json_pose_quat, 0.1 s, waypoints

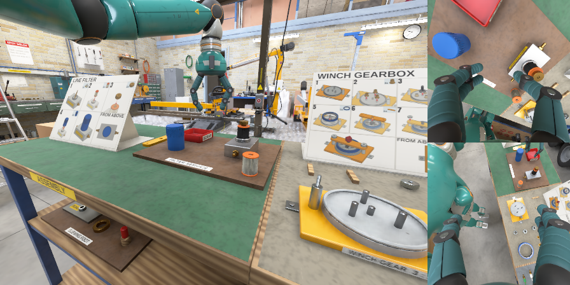R 366 -109 467, -10 62 -78, 99 17 1, 126, tips 0 -75 146, 12 74 147, -12 74 147. L 533 449 162, 0 -1 -100, 76 -64 1, 52, tips 0 34 145, 12 -35 147, -12 -35 147. Base. Head 46 17. Camera 173 67 206, 66 69 -30, 72 -70 0
{"right": {"position": [0.366, -0.109, 0.467], "rotation": [0.251, -0.609, -0.721, -0.216], "gripper": 0.126, "thumb": [0.000, -0.075, 0.146], "index": [0.012, 0.074, 0.147], "middle": [-0.012, 0.074, 0.147]}, "left": {"position": [0.533, 0.449, 0.162], "rotation": [0.004, 0.907, 0.421, 0.000], "gripper": 0.052, "thumb": [0.000, 0.034, 0.145], "index": [0.012, -0.035, 0.147], "middle": [-0.012, -0.035, 0.147]}, "base": [0.000, 0.000, 0.000], "head": [0.801, 0.304]}

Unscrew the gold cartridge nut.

{"right": {"rotation": [0.251, -0.610, -0.720, -0.216]}, "left": {"position": [0.549, 0.427, 0.160], "rotation": [0.003, 0.995, 0.095, 0.001], "gripper": 0.048, "thumb": [0.000, 0.030, 0.145], "index": [0.012, -0.031, 0.146], "middle": [-0.012, -0.032, 0.146]}, "head": [0.799, 0.303]}
